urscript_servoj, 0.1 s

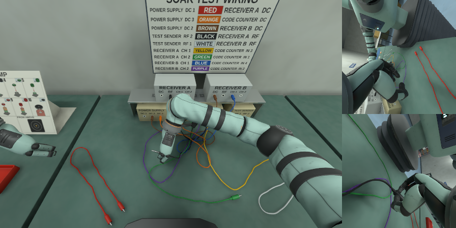R joints 69 27 -59 93 135 -102 -69, 376 35 83, 8 30 -95, -97 22 -1, 2, tips 15 29 90, 15 48 92, 6 38 53. L joints 49 122 -58 122 -43 68 38, 334 353 200, 32 -12 -94, 34 94 -1, 8, tips 15 -25 90, 14 -55 92, 5 -36 62. Torso joints 230. Base. Head 0 39. Camera 152 2 554, 68 0 -73, 0 -100 0
servoj([1.1975, 0.4755, -1.0224, 1.6149, 2.3639, -1.7872, -1.1979]) # right
rq_move(250) # right
set_thumb([0.015, 0.029, 0.090]) # right
set_index([0.015, 0.048, 0.092]) # right
set_middle([0.006, 0.038, 0.053]) # right
servoj([0.8600, 2.1230, -1.0117, 2.1286, -0.7546, 1.1890, 0.6571]) # left
rq_move(229) # left
set_thumb([0.015, -0.025, 0.090]) # left
set_index([0.014, -0.055, 0.092]) # left
set_middle([0.005, -0.036, 0.062]) # left
set_torso([0.230])
set_base([0.000, 0.000, 0.0000])
set_head([0.0004, 0.6806])

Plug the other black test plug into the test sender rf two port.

servoj([1.1444, 0.6065, -0.9882, 1.7590, 2.3223, -1.7010, -1.0894]) # right
rq_move(255) # right
set_thumb([0.018, 0.049, 0.078]) # right
set_index([0.020, 0.028, 0.077]) # right
servoj([0.8597, 2.1232, -1.0113, 2.1286, -0.7555, 1.1890, 0.6581]) # left
rq_move(228) # left
set_thumb([0.014, -0.025, 0.090]) # left
set_index([0.014, -0.054, 0.092]) # left
set_middle([0.005, -0.037, 0.062]) # left
set_base([0.000, 0.000, -0.0001])
